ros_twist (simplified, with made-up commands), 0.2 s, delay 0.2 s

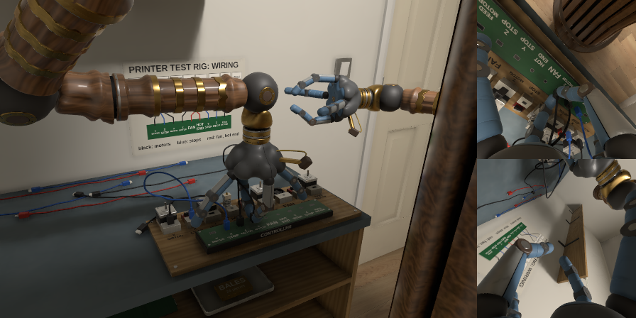R 582 -203 254, 33 94 0, 0 0 100, 24, tips 0 -22 178, 146 0 157, 0 21 178, -145 0 158. L 417 29 39, 0 1 -100, -100 1 0, 5, tips 0 14 177, 141 0 160, 0 -10 178, -142 0 160. Base. Camera -176 386 451, 82 -44 -37, -47 -88 1

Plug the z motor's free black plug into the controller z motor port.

right_twist: {linear: {x: 0.000, y: 0.000, z: 0.000}, angular: {x: 0.00, y: 0.00, z: 0.00}}
right_gripper: {position: 0.024}
right_thumb: {thumb_x: 0.000, thumb_y: 0.000, thumb_z: 0.000}
right_index: {index_x: 0.000, index_y: 0.000, index_z: 0.000}
right_middle: {middle_x: 0.000, middle_y: 0.000, middle_z: 0.000}
right_ring: {ring_x: 0.000, ring_y: 0.000, ring_z: 0.000}
left_twist: {linear: {x: 0.000, y: 0.000, z: 0.000}, angular: {x: 0.00, y: 0.00, z: 0.00}}
left_gripper: {position: 0.030}
left_thumb: {thumb_x: 0.000, thumb_y: -0.009, thumb_z: -0.003}
left_index: {index_x: 0.017, index_y: 0.000, index_z: -0.009}
left_middle: {middle_x: 0.000, middle_y: 0.009, middle_z: 0.001}
left_ring: {ring_x: -0.019, ring_y: 0.000, ring_z: -0.012}
cmd_vel: {linear: {x: 0.000, y: 0.000}, angular: {z: 0.00}}
